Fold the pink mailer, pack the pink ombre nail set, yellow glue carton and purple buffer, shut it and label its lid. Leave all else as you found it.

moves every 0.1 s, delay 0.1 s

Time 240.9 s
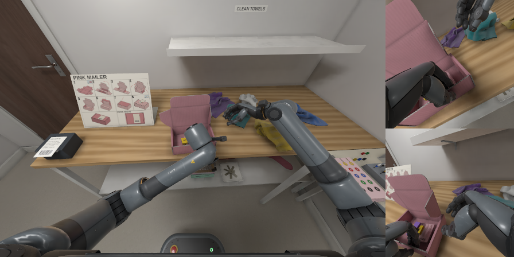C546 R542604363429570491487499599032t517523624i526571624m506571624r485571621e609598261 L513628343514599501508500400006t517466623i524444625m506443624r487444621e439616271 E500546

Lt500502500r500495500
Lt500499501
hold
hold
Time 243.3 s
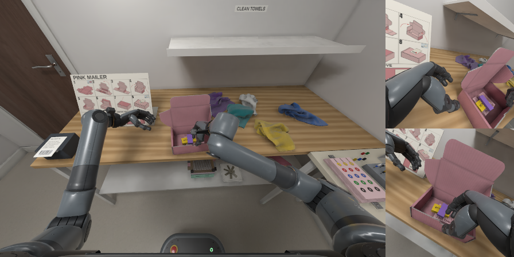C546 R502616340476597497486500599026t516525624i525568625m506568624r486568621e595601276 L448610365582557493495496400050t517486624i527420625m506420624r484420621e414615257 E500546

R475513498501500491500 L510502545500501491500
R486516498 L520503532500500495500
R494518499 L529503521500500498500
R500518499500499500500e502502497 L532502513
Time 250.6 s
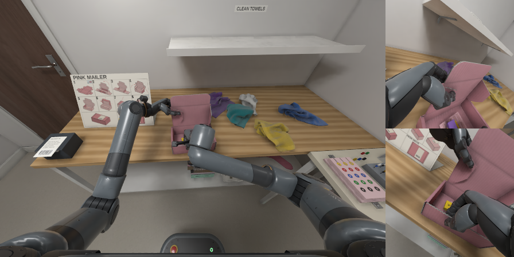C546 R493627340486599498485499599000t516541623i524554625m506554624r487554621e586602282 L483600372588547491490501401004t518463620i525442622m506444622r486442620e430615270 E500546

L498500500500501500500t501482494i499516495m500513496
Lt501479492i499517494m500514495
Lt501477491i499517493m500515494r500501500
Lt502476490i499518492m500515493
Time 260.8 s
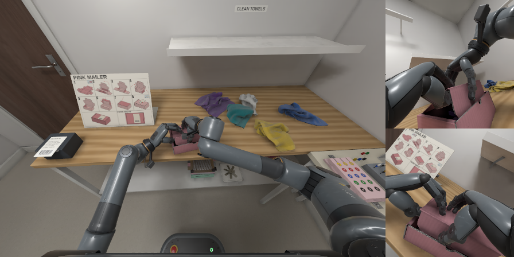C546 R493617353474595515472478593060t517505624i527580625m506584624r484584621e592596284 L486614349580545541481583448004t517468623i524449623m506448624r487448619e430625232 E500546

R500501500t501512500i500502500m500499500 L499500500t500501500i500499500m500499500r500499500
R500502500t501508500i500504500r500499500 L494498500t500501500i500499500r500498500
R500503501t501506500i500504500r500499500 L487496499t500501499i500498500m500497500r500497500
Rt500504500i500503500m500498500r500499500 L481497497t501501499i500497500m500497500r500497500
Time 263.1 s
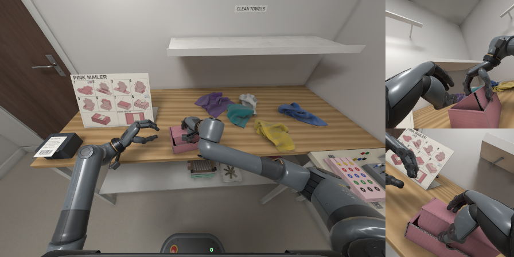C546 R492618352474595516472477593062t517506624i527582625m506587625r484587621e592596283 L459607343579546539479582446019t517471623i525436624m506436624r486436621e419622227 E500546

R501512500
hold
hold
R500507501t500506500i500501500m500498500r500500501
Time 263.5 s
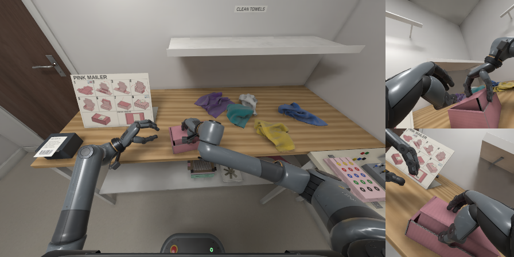C546 R492619352473595517472475593062t517506624i527582625m506587624r484587621e593597282 L459607343579546540479582446019t517471623i525436624m506436624r486436621e419622227 E500546

R501508500t500498501i501508501m500504501r500505501
R501508499t500490500i501515500m500510500r499508500
R501508498t500487500i501515499m500512500r499509499
R501509498t499485499i501509499r499509499
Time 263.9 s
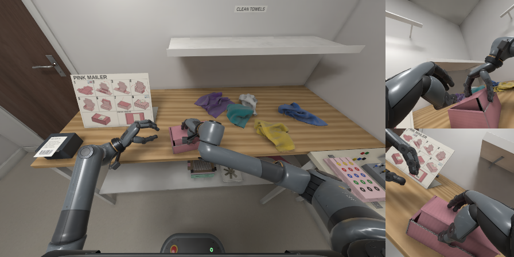C546 R493619351473595516472476593072t518505624i528593625m506594625r483593621e593597282 L459607343579546540479582446019t517471623i525436624m506436624r486436621e419622227 E500546

R501510497t499485498
R502511495t499486497r500504500
R502507496t500497499
R502508495t500503501r500500501
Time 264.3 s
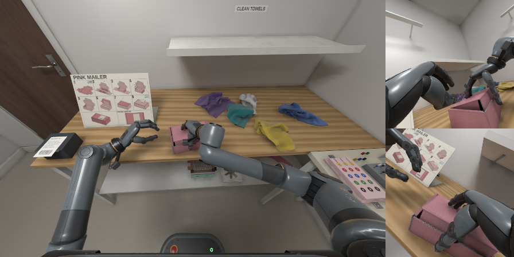C546 R493621349474595516472477593096t517489622i528600625m506603624r482602620e594598280 L459607343579546539479582446019t517471623i525436624m506436624r486436621e419622227 E500546

R502509495m500496501r500498501
R502508496t500503501m500495501
R501507497m500494501r500496501
R501506498m500494501r500496501
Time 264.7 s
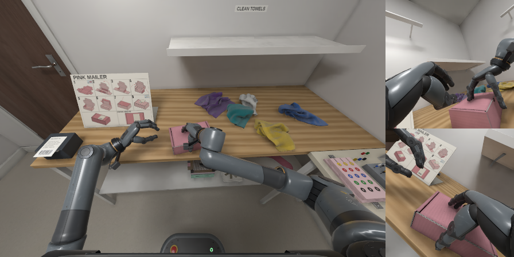C546 R494624348474595516472477593092t517493624i528599625m506603624r482603621e594599278 L459607343579546539479582446019t517471623i525436624m506436624r486436621e419622227 E500546

R501506499m500494501
R501506499r500495501
R501504499m500493501
R501494499m500492501r501494501
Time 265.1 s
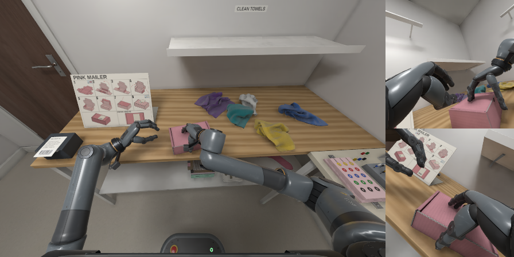C546 R494624347473595517472475593091t517493624i528599625m506603624r482603621e595600278 L459607343579546539479582446019t517471623i525436624m506436624r486436621e420622227 E500546

R501482500
R500469501m500497500r500499500
R500465500m500503499r500502499e501485514
R500468500m500504499r500503499
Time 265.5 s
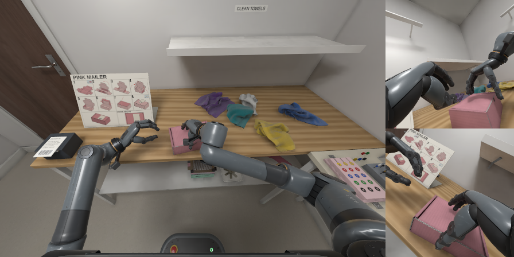C546 R494615347474595515472477593088t517493624i528599625m506596625r483598622e595598280 L459607343579546539479582446019t517471623i525436624m506436624r486436621e419622227 E500546

R500476500m500504500
R500487500m500502500
hold
hold
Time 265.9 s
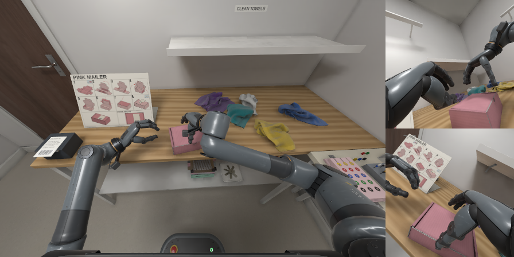C546 R494607347474595515472478593090t517493624i528599625m506600625r483600621e595593284 L459607343579546539479582446019t517471623i525436624m506436624r486436621e419622227 E500546

hold
Lt499501501i500498501
Lt499510502i501488503m500493502r500504497
Lt499524502i502475503m500479503r501518485
Lt500535499i503465499m500466501r502526464
Lt501532497m500466499r501518454
Li502483496m500477497r500507466
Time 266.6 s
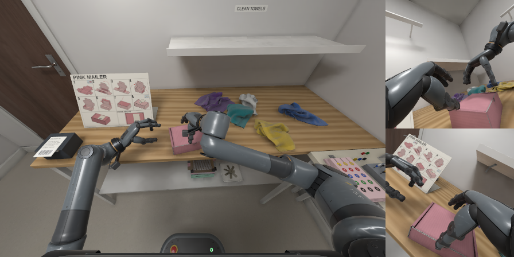C546 R494607347474595515472478593090t517493624i528599625m506600625r483600621e595593284 L459607343579546539479582446063t516493626i527410627m506416627r487454604e419622227 E500546

Lr500499482
Lt500503499r500499493
hold
hold
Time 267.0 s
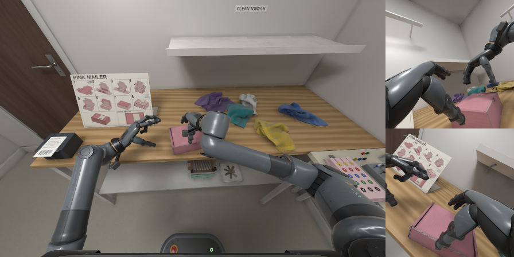C546 R494607347474595515472478593090t517493624i528599625m506600625r483600621e595593284 L459607343579546539479582446096t517512622i529394623m506393625r487460568e419622227 E500546

hold
R504500500500499499500 L484501495502498501500t500491502i500503501m500504500
R509499499499498498500 L467503490502496502500t500485502i499508501m500509500
R513498497499497497500 L457504487502494503500t500483501i499511501m500512500
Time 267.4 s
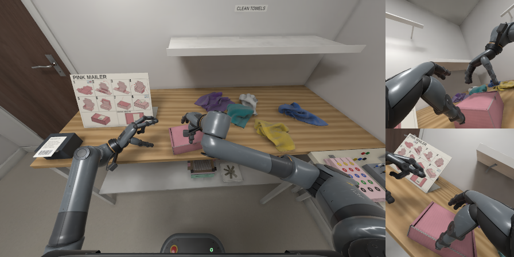C546 R495607347475596515471478593090t517493624i528599625m506600625r483600621e595593283 L454607342578546542479582447096t517508623i529396624m506395624r487460567e419622225 E500546

R515498497499496497500 L452504486503494503500t500488500i499512500m500512500
R517498497499495497500 L451504486503494503500t500490500i499512500m500512500
R519498497499495496500 L452505486503494503500t500488500i499512500m500512500
R519498497499495496500 L451505486502494503500t500489500i499512500m500512500
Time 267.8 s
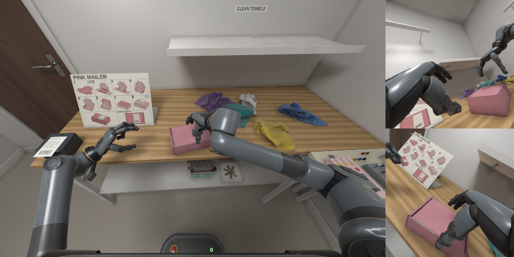C546 R502606346478597512464481591090t517493624i528599625m506600625r483600621e601590281 L434609336572548551480583448064t517492624i527412625m506411624r487460567e418620219 E500546

R518498497498495496500 L451504486502494503500t500494500i499512500m500512500
R518498497498495496500 L451505486503494503500t500497500i499506500m500511500
R518498497498495497500e515484492 L452505486503494503500t500498500i500505500m500505500e493495495
R519499497499495497500 L452504487503494503500i500503500m500503500
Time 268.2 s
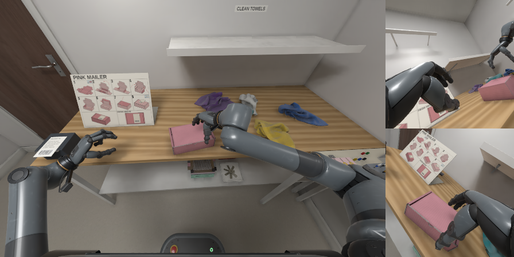C546 R510606344483598508456485589090t517493624i528599625m506600625r483600621e607584278 L413611330564549559481585450042t517483624i526424625m506425624r487460567e417619216 E500546

R519498497499495496500 L452504487502493503500t500497500i500503500
R518498497498495496500 L452505486502493503500t500494499i500503499m500504499r500499499
R518498497498496496500 L452505486503494503500t499499500i500501500m500501500r500499500
R518498497499496496500 L452504487503494503500t500495500i500503500m500502500
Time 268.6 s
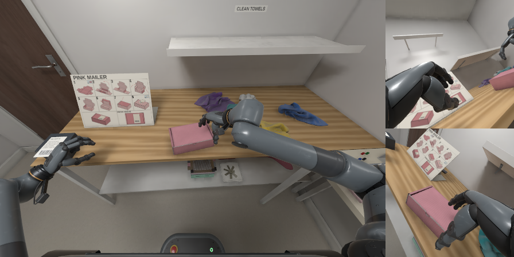C546 R518605343488599505449489585090t517493624i528599625m506600625r483600621e613578274 L391613325556549567482586451035t517479623i526428624m506428624r487460566e414617215 E500546

R518498497499495496500 L452504487502494503500t500501500i500499500m500499500
R518498497498495497500 L453505486502494503500i500499500m500499500e484492505
R519499497498495497500 L452505486503494503500e483491506
R519499497499495496500 L451505487503493503500
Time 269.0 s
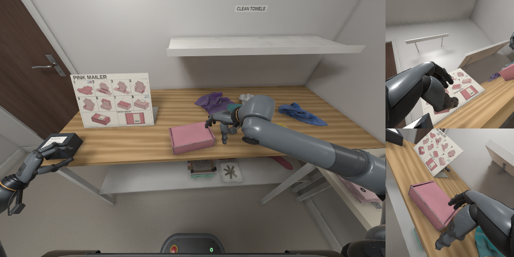C546 R527604342493600503443494582090t517493624i528599625m506600625r483600621e618572270 L370615319548549573483587454035t517479623i526427624m506427624r487459567e408615218 E500546

R517498497499495496500 L452505487502493503500
R516498498499496497500 L452505487502493504500
R514499498499497497500 L454505487502494504500
R511499498499497497500 L460504489502495503500
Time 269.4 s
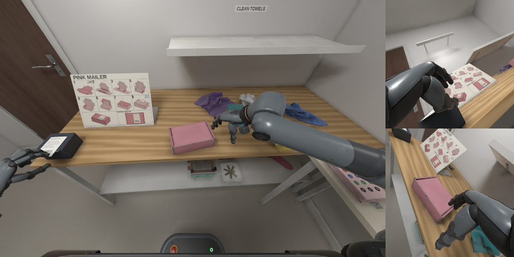C546 R534604340498600501437498578090t517493624i528599625m506600625r483600621e622567266 L349617313538548579483588456036t517480623i526427625m506427624r487459567e400611222 E500546

R508499498499498498500 L468503492502496502500
R505500499499499499500 L482502495501497501500
R502500500 L494500498
hold
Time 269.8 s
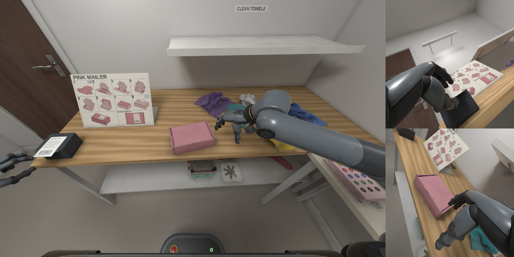C546 R537603340500600500435500576090t517493624i528599625m506600625r483600621e623564264 L337618310532546582483589457036t517480623i526427625m506427624r487459567e394605228 E500546

hold
hold
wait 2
L500500499
hold
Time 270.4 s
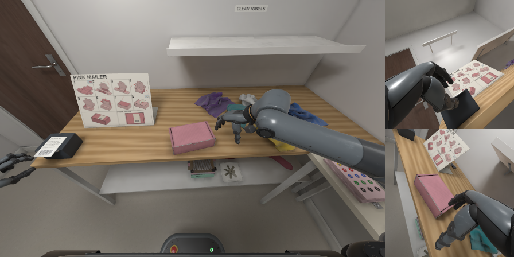C546 R537603340500600500435500576090t517493624i528599625m506600625r483600621e623564265 L337618310532547582483588457036t517480623i526427625m506427624r487459567e394605228 E500546

hold
hold
L502504508500495500500
L504507516500492500500
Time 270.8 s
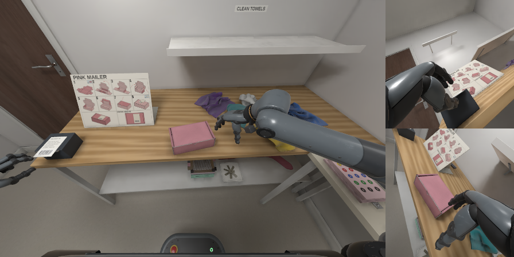C546 R537603340500600500435500576090t517493624i528599625m506600625r483600621e623564265 L337618310531547583483588456036t517480623i526427625m506427624r487459567e394605228 E500546

L505508520500494500500
L502506521500497500500e501501508
L501505522
L501505519
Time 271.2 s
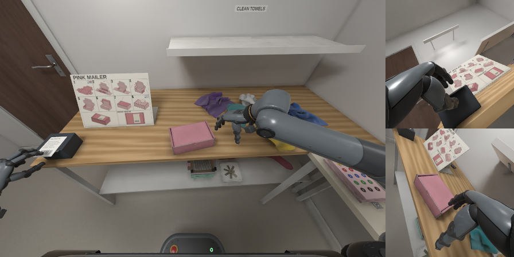C546 R537603340500600500435500576090t517493624i528599625m506600625r483600621e623564265 L338621319525547585487588455036t517480623i526427625m506427624r487459567e397608229 E500546

L501503512
L500501504
hold
hold
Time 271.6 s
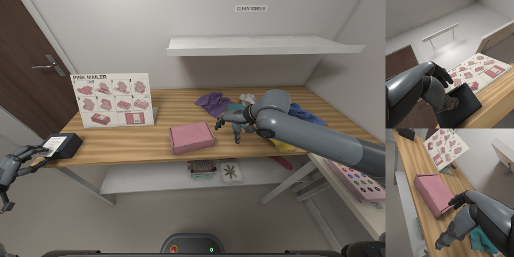C546 R537603340500600500435500576090t517493624i528599625m506600625r483600621e623564264 L338622323525547585487588455036t517480623i526427625m506427624r487459567e396607233 E500546

hold
hold
Lt500495500i500505500m500504500
hold
Lm500504500
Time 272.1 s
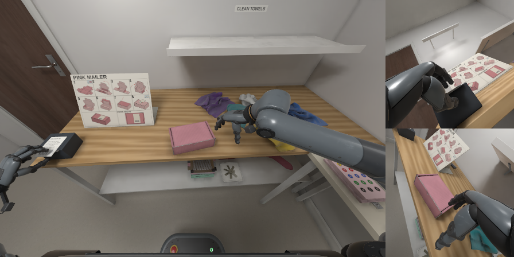C546 R537603340500600500435500576090t517493624i528599625m506600625r483600621e623564265 L338622323525547585487588455032t517477623i526429625m506429624r487459567e396607233 E500546

Lt500496500i500505500m500504500
Lm500504500
Lt500497500i500505500m500504500
Lt500497500i500505500m500504500
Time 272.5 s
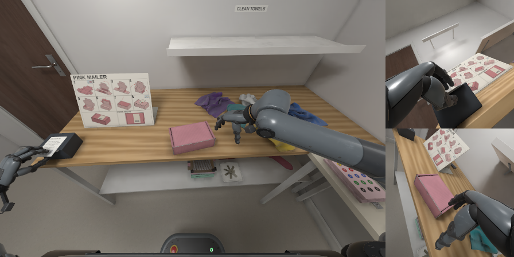C546 R537603340500600500435500576090t517493624i528599625m506600625r483600621e623564265 L338622323525547585487588455022t517473623i525435625m506434624r487459567e396607233 E500546

Lt500497500i500505500m500504500
Lt500496500i500505500m500504500
Lt500496500i500505500m500504500
Lt500496500i500505500m500504500
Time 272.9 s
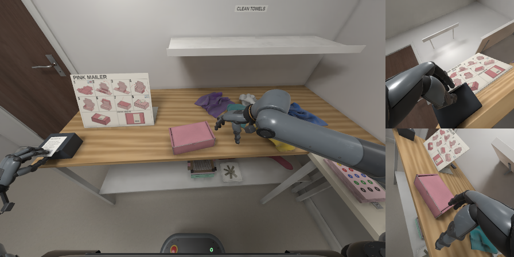C546 R537603340500600500435500576090t517493624i528599625m506600625r483600621e623564265 L338622323525547585487588455013t517469623i525441625m506439624r487459567e396607233 E500546

Lt500496500i500505500m500504500
Lt500496500i500501500m500505500
Lt500496500m500505500
Lt500496500m500502500
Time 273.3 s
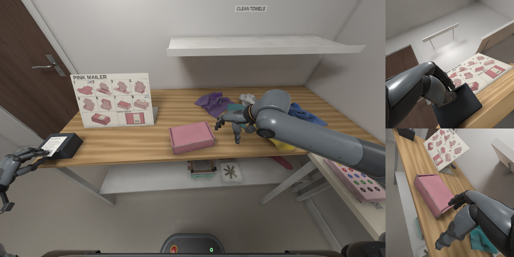C546 R537603340500600500435500576090t517493624i528599625m506600625r483600621e623564265 L338622323525546585487589455005t517464623i524444625m506444625r487459567e396607233 E500546

Lt499496500m500499500
Lt499496500
Li500502500m500501500e495495493
Lt500497499i500504499m500505499r500500499e492492490
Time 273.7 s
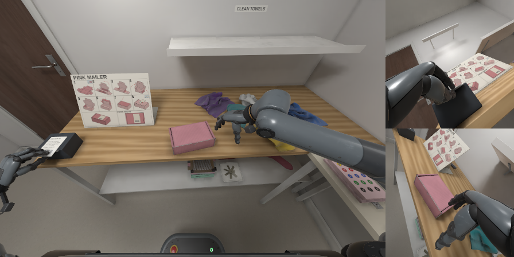C546 R537603340500600500435500576090t517493624i528599625m506600625r483600621e623564265 L338622323525546585487589455003t517461624i524443625m506442625r487459567e396608233 E500546

L500496499t501493497i499506498m500507497r500500497
L500488497m500506497e497497489
L499479494499501500500t501493498i499506498m500506498r500500497
L498469492500503500500m500504499r500500497
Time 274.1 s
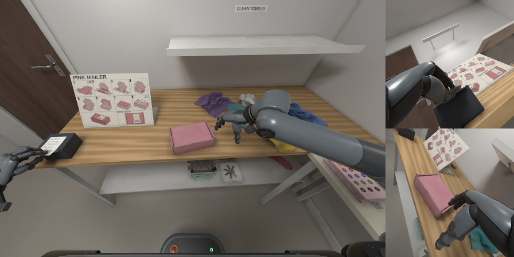C546 R537604340500600500435500576090t517493624i528599625m506600625r483600621e623564264 L338619322525547585487588455000t517459623i524445625m506446624r487459564e394605228 E500546

R500499499 L501462492501504500500r500500497
L507460496500505500500t501495499m500501499r500500497
L519469502t501496499i500503499r500500497
R501500500 L536483508500501499500r500499498e514510478
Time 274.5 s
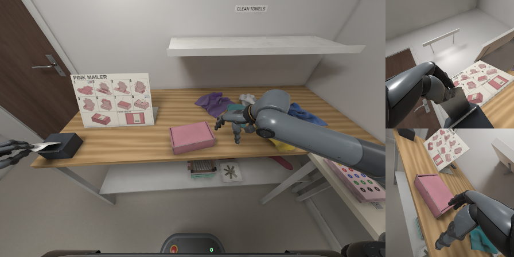C546 R537604340500600500435500576090t517493624i528599625m506600625r483600621e623564265 L340603320530547583484588456000t517459623i524446625m506447624r487459560e392603224 E500546

L548495511500499498500i500504499e522516474
L552499512501497498500e525517476
R500500500 L552501512501497498500t501495498m500502499e525515478
L551502512500497499500t501494498i500505498r500499499e523511481
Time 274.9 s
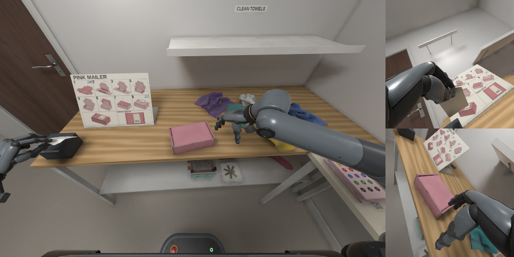C546 R537603340500600500435500576090t517493624i528599625m506600625r483600621e623564265 L361601325529546584487589455000t517459623i524446625m506446624r487458559e400608214 E500546

L551501512500498499500m500503499e521508483
L552501512500498499500r500499498e519506484
L552501512500497499500r500500499e516504485
L552501512500497499500t501495498m500502499e513502486
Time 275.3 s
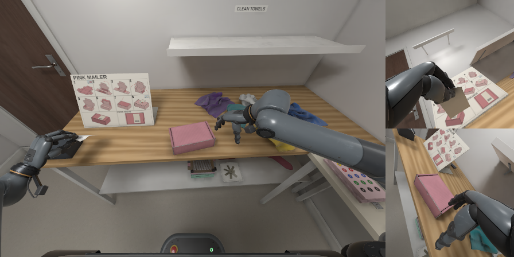C546 R537604340500600500435500576090t517493624i528599625m506600625r483600621e623564265 L383602331527546585491589455000t517459623i524446625m506447624r486457557e409612206 E500546

L552501512500498498500e509499487
L551501511500498498500t502493498e504496489
L551501511500498499500t502494498e496493491
L551501512500498500500t501496499i500503499m500501500r500500501e478482493
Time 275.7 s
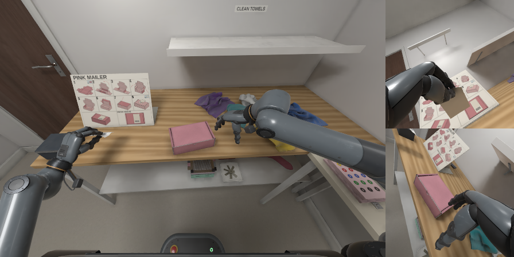C546 R537604340500600500435500576090t517493624i528599625m506600625r483600621e623564265 L405602336524545586495589454000t517459623i524446625m506447624r486457557e413612200 E500546

L550499512501498500500t501495499e452464500
L548499511501498499500t501494498i500504499m500502499
L545502510500498498500t502493498m500503499
L548501511500497498500r500500499
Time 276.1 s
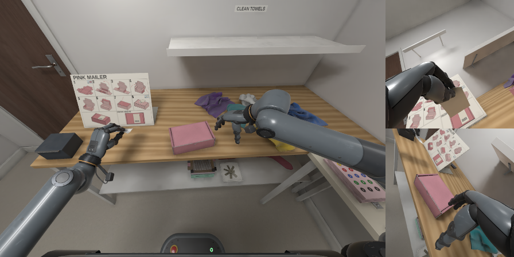C546 R537603340500600500435500576090t517493624i528599625m506600625r483600621e623564265 L427603341523545586497589455000t517459623i524446625m506447625r486457558e396598201 E500546

L551501512500497499500i500505498e483496540
L551501511500497500500e497511539
L551501511500498499500e506520538
L552501511499498499500e514526538
